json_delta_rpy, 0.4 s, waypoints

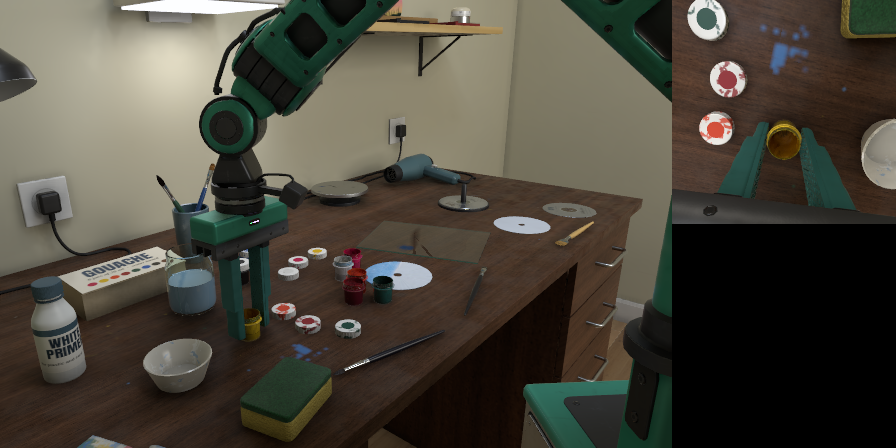R 519 521 22, 0 1 -100, -77 64 1, 35. Camera -122 421 377, 95 -3 -32, -4 -100 -2

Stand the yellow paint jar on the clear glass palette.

{"arm": {"position": {"x": 4.7, "y": -4.4, "z": 41.7}, "grip": 0.23}}
